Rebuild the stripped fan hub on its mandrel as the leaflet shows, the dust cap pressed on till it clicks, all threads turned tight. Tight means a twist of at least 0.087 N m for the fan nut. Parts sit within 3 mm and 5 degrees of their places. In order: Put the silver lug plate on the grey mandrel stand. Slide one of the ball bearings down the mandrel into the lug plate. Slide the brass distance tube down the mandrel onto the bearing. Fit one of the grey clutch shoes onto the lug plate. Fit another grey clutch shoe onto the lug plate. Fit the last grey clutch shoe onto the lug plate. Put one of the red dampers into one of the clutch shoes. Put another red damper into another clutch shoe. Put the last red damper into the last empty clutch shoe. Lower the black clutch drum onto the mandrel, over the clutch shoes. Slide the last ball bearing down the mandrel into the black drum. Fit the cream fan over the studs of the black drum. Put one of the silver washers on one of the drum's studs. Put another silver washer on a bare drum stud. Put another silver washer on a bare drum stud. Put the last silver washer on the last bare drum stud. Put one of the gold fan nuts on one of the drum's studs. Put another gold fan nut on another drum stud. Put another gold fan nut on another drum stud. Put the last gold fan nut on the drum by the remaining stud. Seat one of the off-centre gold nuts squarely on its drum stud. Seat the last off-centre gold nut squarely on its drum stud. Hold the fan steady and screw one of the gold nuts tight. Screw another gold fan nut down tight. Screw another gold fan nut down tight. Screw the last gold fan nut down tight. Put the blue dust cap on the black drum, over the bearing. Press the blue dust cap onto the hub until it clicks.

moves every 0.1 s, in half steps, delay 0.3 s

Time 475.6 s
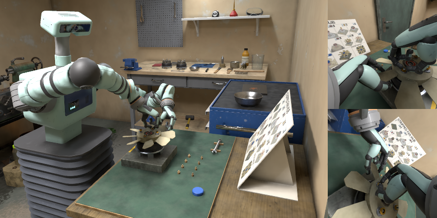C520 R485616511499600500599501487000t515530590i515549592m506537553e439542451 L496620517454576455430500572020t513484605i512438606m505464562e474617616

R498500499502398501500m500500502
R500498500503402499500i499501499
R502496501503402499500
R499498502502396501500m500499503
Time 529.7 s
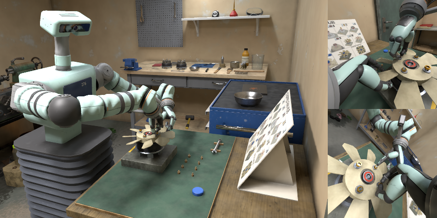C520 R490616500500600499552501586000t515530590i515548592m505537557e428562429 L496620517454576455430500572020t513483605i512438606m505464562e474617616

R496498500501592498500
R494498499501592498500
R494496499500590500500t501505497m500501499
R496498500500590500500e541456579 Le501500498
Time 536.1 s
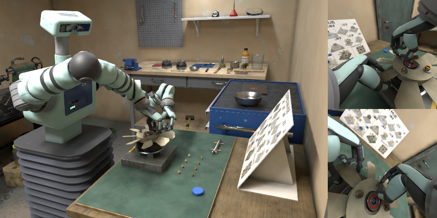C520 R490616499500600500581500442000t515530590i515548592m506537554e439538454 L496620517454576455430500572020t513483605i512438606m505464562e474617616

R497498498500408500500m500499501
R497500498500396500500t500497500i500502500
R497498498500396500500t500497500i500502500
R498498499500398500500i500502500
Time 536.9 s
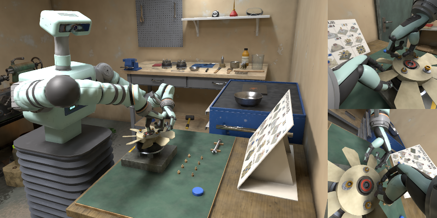C520 R490616499499600498586502551004t515527590i515552592m506537554e428550431 L496620517454576455430500572020t513483605i512438606m505464562e474617616

R499498502502398501500m500500505
R498498503502426501500i500499500m500500505
R498496503503468499500m500500505
hold
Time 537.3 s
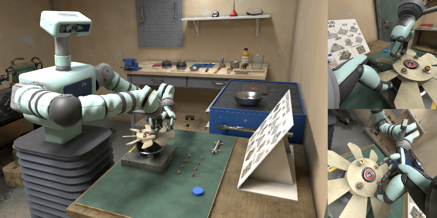C520 R490616499500600499527501596005t515527590i515553592m506537556e429564430 L496620517454576455430500572020t513484605i512438606m505464562e474617616

R496498500t499500500
R496498500i500499500m500500501
Rt500504500i501495500
Rt500504500
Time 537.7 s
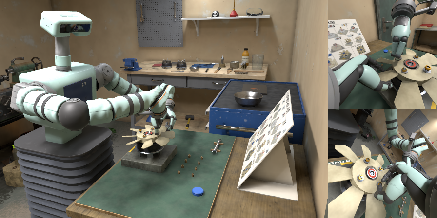C520 R490616500500600500504500600005t515527590i515552592m506536561e433569434 L496620517454576455430500572020t513483605i512438606m505464562e474617616

Rt500504500i501495500
Rt500503500i500499500
Rt500499500i500499499
Rt500501498i500496497m500500499
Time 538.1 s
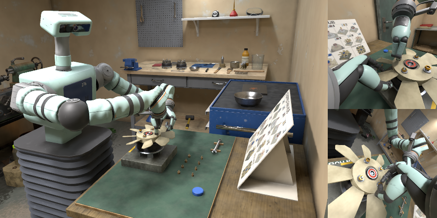C520 R490616500500600500504500600000t515530590i516549592m506536562e433569434 L496620517454576455430500572020t513483605i512438606m505464562e474617616

Rt501503497i501494496m500500497
Rt501505497i501493496
R498496499500504500500i501493497m500500497
R498496499500512500500m500500497
R497496498500538500500
R498498496500568500500m500500497
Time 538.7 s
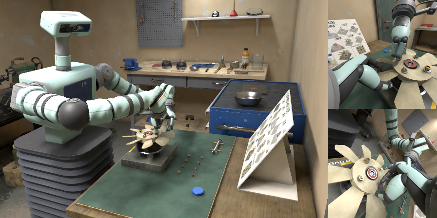C520 R490616500500600500504500600000t515529590i515548592m506536559e433569434 L496620517454576455430500572020t513483605i512438606m505464562e474617616

R498498496498586499500
R495498497500592500500
R495498497503590499500m500500498
R494498499501590498500
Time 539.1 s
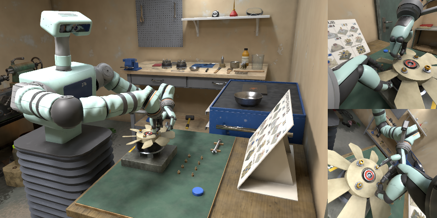C520 R490616500500600499541501591000t515529590i515548592m506537556e430565430 L496620517454576455430500572020t513483605i512438606m505464562e474617616

R494498499501592498500
R494496499501592498500t500505498m500501499
R493496500501592498500
R494498501501590498500e540464565
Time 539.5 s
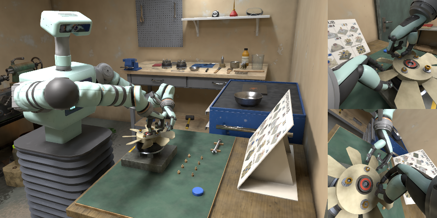C520 R490616499499600499590501544000t515530590i515548592m506537554e427552430 L496620517454576455430500572020t513483605i512438606m505464562e474617616

R494498501500590500500
R493498500497590501500
R494496501498564499500
R494496501498526499500
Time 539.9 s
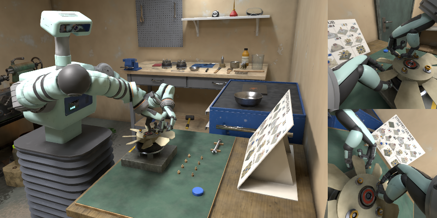C520 R490616499500600501597501476000t515530590i515548592m506537553e434545440 L496620517454576455430500572020t513483605i512438606m505464562e474617616

hold
hold
R494498499500500500500
hold
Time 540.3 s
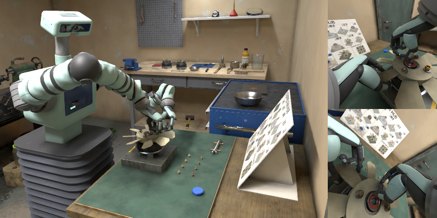C520 R490616499500600500582500442000t515530590i515548592m506537553e439539453 L496620517454576455430500572020t513483605i512438606m505464562e474617616

R496496500500490500500t500502499i501497498
R496496500500474500500t500499500i500501500
R495498497500444500500
R497498498500414500500t500498500i500502500
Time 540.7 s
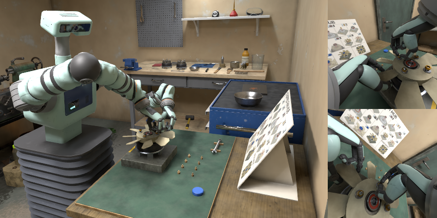C520 R490616499500600500582500443000t515530590i515548592m506537553e439539453 L496620517454576455430500572020t513483605i512438606m505464562e474617616

R497498498500398500500t500497500i500503500
R498498499500394500500
R498498499502396501500i499502500
R498498499502400501500i499502500m500499503
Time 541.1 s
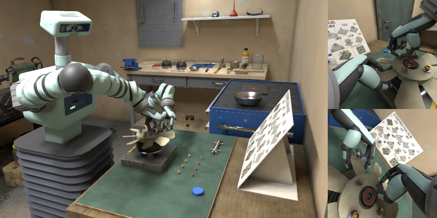C520 R490616499499600499599501489002t515529590i515550592m506537553e435545442 L496620517454576455430500572020t513483605i512438606m505464562e474617616

R500496500503400499500m500500505e490552478
R502496501503398499500i500500499m500500505
R499498502503394499500m500500505
R498500503502392501500m500499504
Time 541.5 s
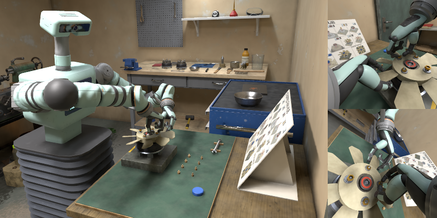C520 R490616499499600498578502563006t515527590i515553592m506537554e427552430 L496620517454576455430500572020t513484605i512438606m505464562e474617616

R498498503502416501500
R498496503502462501500m499500502
R496496502502490501500
hold
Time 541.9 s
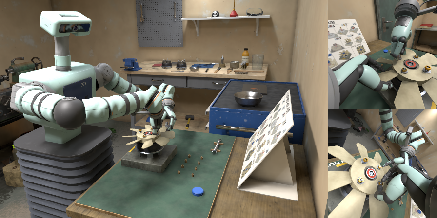C520 R490616499500600499511501599005t515526590i515553591m506536560e431567432 L496620517454576455430500572020t513484605i512438606m505464562e474617616

Rm500500501
Rt500504500i501495500
hold
Rt500504500
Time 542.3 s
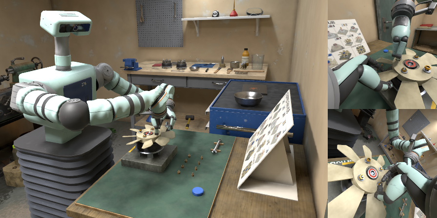C520 R490616499500600500501500600005t515526590i515553591m505536562e433569434 L496620517454576455430500572020t513484605i512438606m505464562e474617616

Rt500503500i499500500
Ri500501500
Rt500499499i500499499
Rt500501498i501496498m500500499
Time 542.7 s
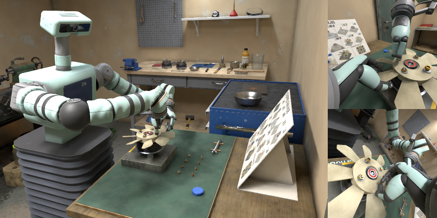C520 R490616500500600500501500600000t515530591i515549592m505536562e433569434 L496620517454576455430500572020t513484605i512438606m505464562e474617616

R497498501t500503497i501494497m500500497
R497498501500504500500i501493497
R498498499500510500500t501505498m500500497
R497498498498530499500m500500497
R498498496498564499500
R498498496500586500500m500500497
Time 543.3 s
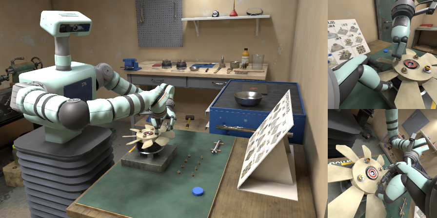C520 R490616500500600500503500600000t515530589i515548591m505536560e433569434 L496620517454576455430500572020t513484605i512438606m505464562e474617616

R497498498501592498500t500505498
R497498498501592498500
R495498497503592499500m500500498
R494498499503592499500
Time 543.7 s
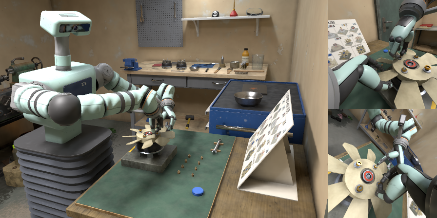C520 R490616499499600499551501586000t515530590i515549592m505536556e429563429 L496620517454576455430500572020t513483605i512438606m505464562e474617616

R496498500501592498500
R496498500501592498500m500501498
R496498500500592500500
R496498500498592499500
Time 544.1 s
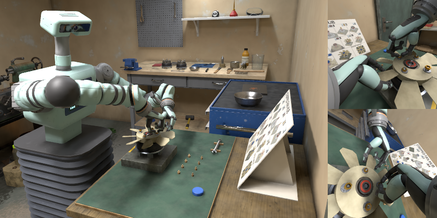C520 R490616499499600500595501532000t515530590i515549592m505536554e428551431 L496620517454576455430500572020t513483605i512438606m505464562e474617616

R496498500498592499500
R496496500498572499500
R496496500498534499500
hold
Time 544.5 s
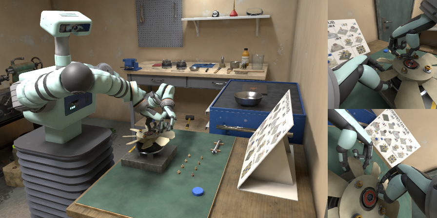C520 R490616499500600501593501463000t515530590i515549592m505537553e435544443 L496620517454576455430500572020t513483605i512438606m505464562e474617616

hold
hold
R496496500500486500500t500503499i500497499
R496496500500466500500t499500500i500499500
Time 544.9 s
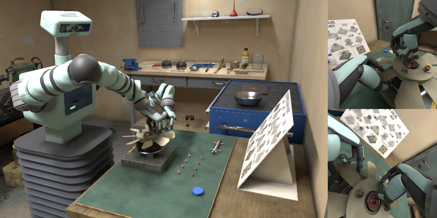C520 R490616499500600500582500442000t515530590i515549592m505537553e439540452 L496620517454576455430500572020t513483605i512438606m505464562e474617616

R497496498500434500500t500499500i500501500e477530439
R498498499500408500500t500498500i500502500
R498498499500398500500t501497500i500503500
R498498499500396500500t500498500
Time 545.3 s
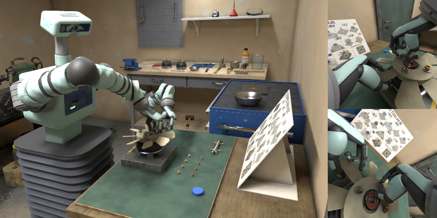C520 R490616499500600500591500459000t514530590i515549592m505537553e438541449 L496620517454576455430500572020t513483605i512438606m505464562e474617616

R498498499502398501500m500499503
R498498499503402499500t500499500m500500505
R500496500503400499500m500500505e492562479
R502496501503396499500i500500499m500500505
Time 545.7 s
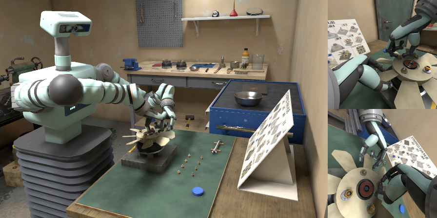C520 R490616499499600498594502534004t515528590i515552592m505537553e430550433 L496620517454576455430500572020t513483605i512438606m505464562e474618616

R500498500502394501500m500500505
R499500502502398501500
R498498503503430499500
R498496503503472499500m500500501
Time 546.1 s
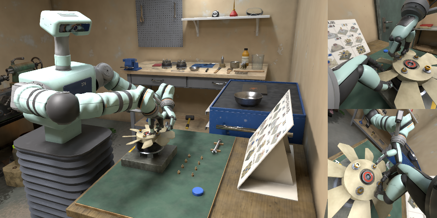C520 R490616499500600499543501590005t515527590i515552592m505537559e428562429 L496620517454576455430500572020t513483605i512438606m505464562e474617616

hold
hold
R496498500t500501500i500499500
Rt499504500i500495500
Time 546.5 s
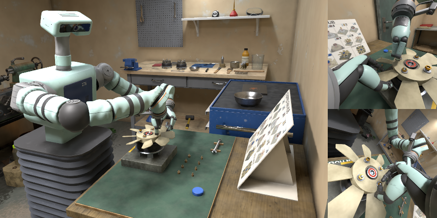C520 R490616500501600500503500600005t515527590i515552591m505537562e433570434 L496620517454576455430500572020t513483605i512438606m505464562e474617616

hold
Rt500504500i501495500
Ri500501500
Rt500499500i500499499
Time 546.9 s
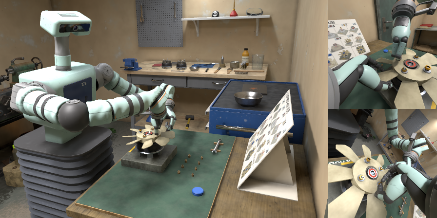C520 R490616500500600500503500600002t514529590i515550592m505537562e433570434 L496620517454576455430500572020t513483605i512438606m505464562e474617616

Rt501501499i501496498m500500499
Rt501503498i501494497m500500497
Rt501504498i501493497
Rt501505497m500500497
Rm500500497
R498498499500504500500
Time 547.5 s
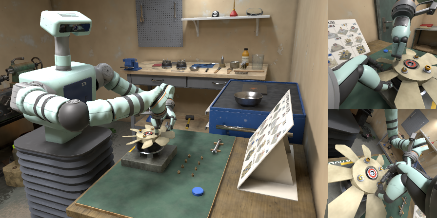C520 R490616500500600500503500600000t515530590i516549592m505537560e433570434 L496620517454576455430500572020t513483605i512438606m505464562e474617616

R498498499500512500500m500500497
R497498498500540500500
R498498496500572500500
R498498496500588500500m500500498
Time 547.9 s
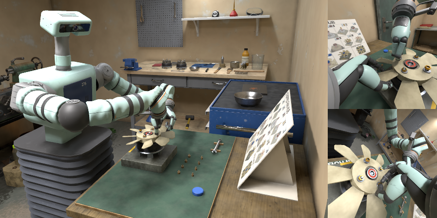C520 R490616500500600500506500600000t515530590i515548592m505537557e433570434 L496620517454576455430500572020t513483605i512438606m505464562e474617616

R495498497500592500500
R495498497501592498500
R494496499501590498500m500501499
R494496499501590498500
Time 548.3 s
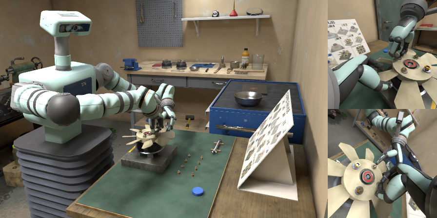C520 R490616499499600499557501582000t515530590i515548592m505537554e428563429 L496620517454576455430500572020t513483605i512438606m505464562e474617616

R496496500501592498500
R496496500501592498500
R494496501500592500500
R494496501500592500500e542456580 Le501500498
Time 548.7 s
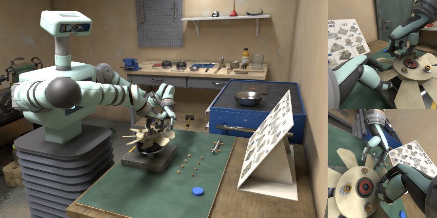C520 R490616499499600500596501527001t515530590i515549592m505538553e428552431 L496620517454576455430500572020t513483605i512438606m505464562e474617616

R494498501498588499500
R494496501498560499500
R496496500498524499500
hold
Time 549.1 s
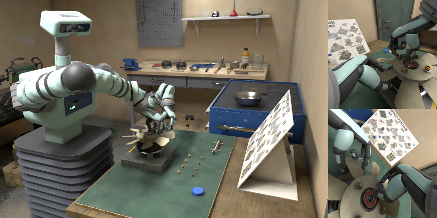C520 R490616499499600501591501458001t515530590i515548592m505538553e436544444 L496620517454576455430500572020t513483605i512438606m505464562e474617616

hold
R497496501500484500500t499505498i501494497
R497496501500464500500t500502499i501498499
R496496500500436500500t500499500i500501500
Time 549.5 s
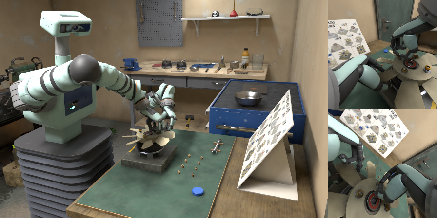C520 R490616499500600500581500442001t515530590i515548592m505538553e439540452 L496620517454576455430500572020t513483605i512438606m505464562e474617616

R496496500500410500500
R497498498500398500500t500497500i499502500
R498498499500396500500
R498498499500396500500i500501500
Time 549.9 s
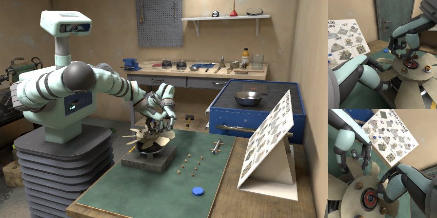C520 R490616499499600500597501475001t515530590i515550592m505538553e436544445 L496620517454576455430500572020t513483605i512438606m505464562e474617616

R500498500503398499500i500502499
R502496501503398499500m500500501e494558482
R500496500503398499500m500499502
R497498501502396501500m500499505
